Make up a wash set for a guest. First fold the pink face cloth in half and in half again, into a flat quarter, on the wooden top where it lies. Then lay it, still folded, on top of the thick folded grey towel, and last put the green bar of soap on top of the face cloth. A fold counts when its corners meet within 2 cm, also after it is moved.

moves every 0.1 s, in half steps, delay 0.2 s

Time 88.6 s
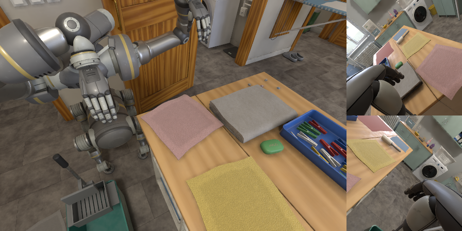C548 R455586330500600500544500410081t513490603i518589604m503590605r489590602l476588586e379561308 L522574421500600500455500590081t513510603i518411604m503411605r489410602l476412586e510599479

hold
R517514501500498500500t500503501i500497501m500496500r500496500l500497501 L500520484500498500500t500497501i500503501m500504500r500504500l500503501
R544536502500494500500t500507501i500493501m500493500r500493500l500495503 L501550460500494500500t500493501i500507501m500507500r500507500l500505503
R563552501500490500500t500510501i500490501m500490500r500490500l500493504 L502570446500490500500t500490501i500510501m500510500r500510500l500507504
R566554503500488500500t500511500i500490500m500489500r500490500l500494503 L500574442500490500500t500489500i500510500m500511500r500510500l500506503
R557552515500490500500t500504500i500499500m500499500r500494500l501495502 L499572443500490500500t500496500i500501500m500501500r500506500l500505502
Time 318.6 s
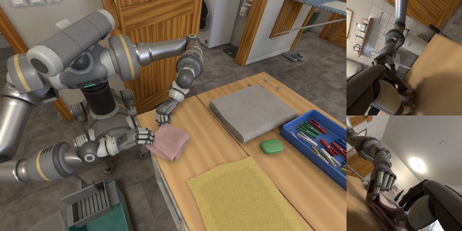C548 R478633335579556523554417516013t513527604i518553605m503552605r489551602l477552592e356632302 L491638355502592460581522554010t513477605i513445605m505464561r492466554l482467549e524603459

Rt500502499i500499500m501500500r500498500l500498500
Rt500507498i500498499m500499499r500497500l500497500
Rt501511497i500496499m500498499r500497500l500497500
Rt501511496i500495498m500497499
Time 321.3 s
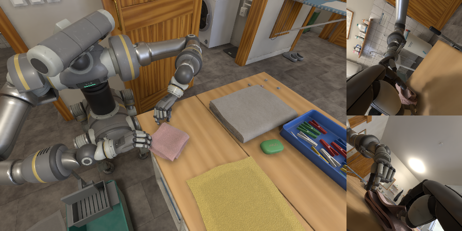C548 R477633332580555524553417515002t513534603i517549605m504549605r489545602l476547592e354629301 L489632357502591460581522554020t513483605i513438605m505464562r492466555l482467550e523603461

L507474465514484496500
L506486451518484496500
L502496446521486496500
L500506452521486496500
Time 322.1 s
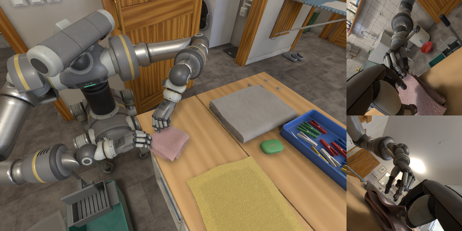C548 R477633332580555524553417515002t513534603i517549605m504549605r489545602l476547592e354629301 L491629343511598481572505570020t513483605i513438605m505464562r492466555l482467550e530593439

R500500500 L500500500
hold
R500502500 L503508502501500498500
R500504500 L505516504502500497500
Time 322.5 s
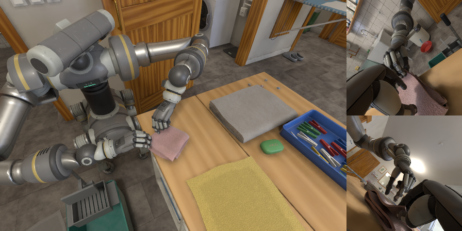C548 R477633332580555524553417515002t513534603i517549605m504549605r489545602l476547592e354629301 L491629343511598482571505570020t513483605i513438605m505464562r492466555l482467550e531593438

R500506500 L503518502505500497500
R500506500 L502516501507500495500
R500504500 L500514500505500494500
R500504500 L498514499505500494500
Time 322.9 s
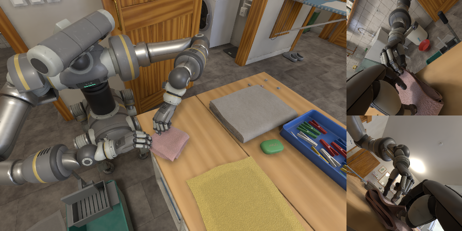C548 R477634332580555524553417515002t513534603i517549605m504549605r489545602l476547592e354629301 L491632344514598485571501570020t513483605i513438605m505464562r492466555l482467550e531593437

R500504500 L498512499507500495500
R500504500 L498510499505500497500
hold
L499506502
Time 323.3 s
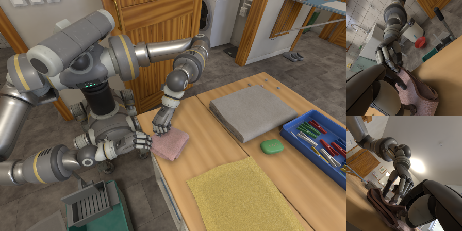C548 R477635332580555524553417515002t513534603i517549605m504549605r489545602l476547592e354630301 L491634343518598489571495570020t512483604i513438605m505464562r492466555l482467550e531592435

R500500500
Lt502501500
hold
Lt503502500
hold
R503496500499500502500t501505498i500497499m500499499r500502500l500501500
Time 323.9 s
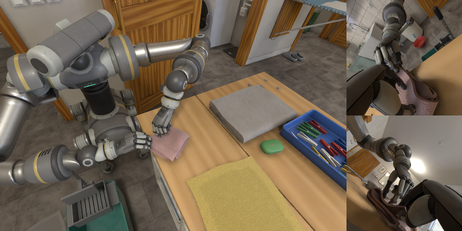C548 R477635332580555524553417515002t513534603i517549605m504549605r489545602l476547592e354630301 L491635343518598489571495570019t512482604i513438605m505464562r492466555l482467550e531592435

R504492501t500498500i501500500m500501500r500505500l500504500 Lt503503501
R503492502t500492501i500504500m500504500r500507500l500505500
R500494500i500502501m500502501l500505500
R497496498t500492501i500505501m500505501r500506500l500507500
R494496498t500497500i500502500m500502500r500503500l500504500 Li500500501
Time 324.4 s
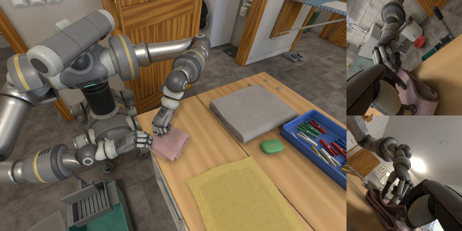C548 R477634332579556523554417516008t513530604i518551605m504551605r489550602l476551592e354629301 L491635343518598489571495570019t512483604i513438605m505464562r492466555l482467550e531592435

R491496498t500495501i500504500m500505500r500505500l500505500
R488496496t500499500i500501500m500501500r500501500l500501500
R483496492t500496500i500504500m500504500r500504500l501504500
R479496494t500499500i500501500m500501500r500501500l501501500 Lt503503500
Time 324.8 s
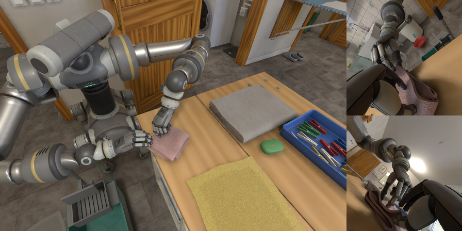C548 R476633332579556523554417516017t513525604i517554605m504554605r489555602l476556592e353628301 L491635343518598489571495570019t512483605i513439606m505464562r492466555l482467550e531592435

R477500494499500502500t500496500i500504500m500504500r500504500l500504500
R477502494499500504500t500499500i500501500m500501500r500501500l500501500 L502502501i500499499
R478506496499500504500t500496500i500504500m500504500r500504500l500504500 L502498501
R481510498499498504500t500499500i500501500m500501500r500501500l500501500 L500494500
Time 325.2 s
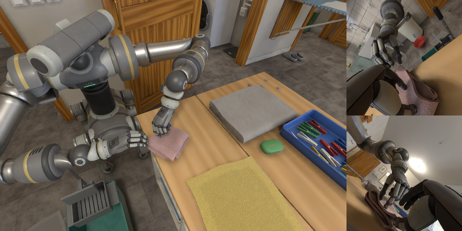C548 R471632331579556523554417516023t512522604i518557605m504557605r489558602l477559592e349625300 L491635343518598489571495570020t513483604i513439606m505464562r492466555l482467550e531592435

R488512499499500504500t500496500i500504500m500504500r500504500l500504500 L500488500
R496510499499500504500t500493500i500506500m500506500r500506500l500507500 L500480500t501502500
Rt500492500i500507500m500507500r500507500l500507500 L500472500t500501500
R500502500499500502500i500505500l500505500 L500470500t498499500
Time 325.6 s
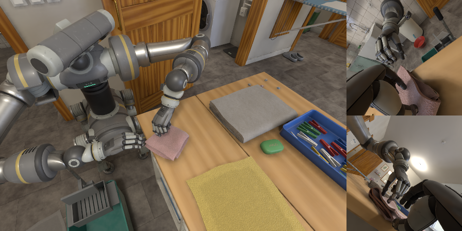C548 R467634330577559523557420517031t512518604i518561605m503561605r489562602l477563592e345621300 L491633344518598489571495570022t515485604i513438605m505464562r492466555l482467550e531591435

L500482500t498498500
R500500500
L501500498
Le501508498
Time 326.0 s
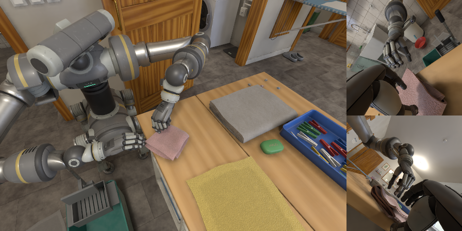C548 R467635330576560523558420517043t512511604i518567605m503567605r489568602l477570592e345621300 L491628344518598489571495570021t513484604i513438605m505464562r492466555l482467550e531590435

hold
hold
R469504478500494500500e478444496 L500494500t500502500i500497500
R436510455500488500500e458400495 L498490499501502498500
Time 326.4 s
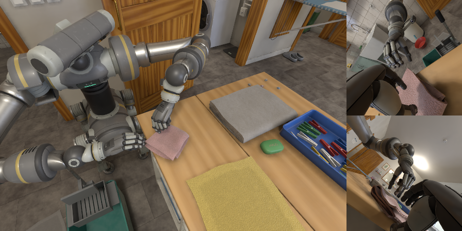C548 R467635330576561523558420517044t512511604i518567605m503567605r489568602l477570592e345621300 L491628343518598489571495570021t513484604i513438605m505464562r492466555l482467550e531591434

R424508445500486500500 L491484488509508495500t500506500i500495500
R426510445500486500500 L485484478519514492500t500502500i500499500
R427508440502488501500 L477486471524518489500t500504500i500496500
R434504445502490501500 L473488473523518487500t500506500i500494500
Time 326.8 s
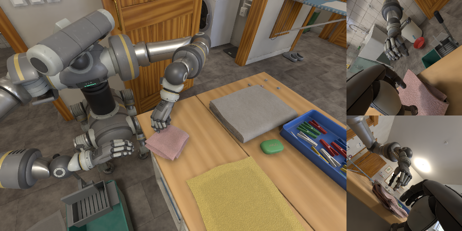C548 R455636321575560529556420522044t512511604i518567605m503567605r489568602l477570592e335602300 L490625342520598493574490567026t513487604i513434605m505464562r492466555l482467550e531587427

R460500466 L474492475521518486500t500510500i500490500
L474498475522518485500t500511500i500489500
L471500472522518485500t500512500i500489500e479476417
L471500475520516485500t500510500i500492500
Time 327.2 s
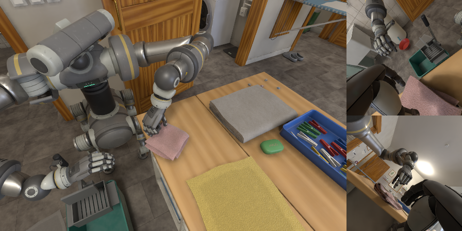C548 R443637312573560533555420525044t512511604i518567605m503567605r489568602l477570592e331598302 L485623337529595507580472552038t513495605i513426605m505464562r492466555l482467550e528579409

L484502485512510491500i500495500
hold
L500500500
hold
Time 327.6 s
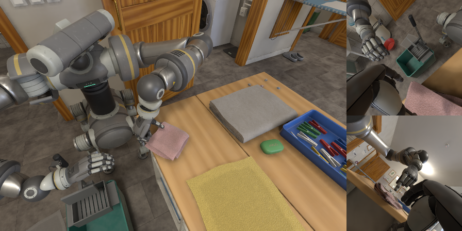C548 R443637312573560533555420525044t512511604i518567605m503567605r489568602l477570592e331598302 L481623332538591515582459541055t513507604i512415605m505464562r492466555l482467550e525576399

hold
R500500500 Li501499500m500500504r500500501
Lt500502500i502498500m499498518r500502510l501502505
Lt500503499i504497499m498480535r498490534l500500522
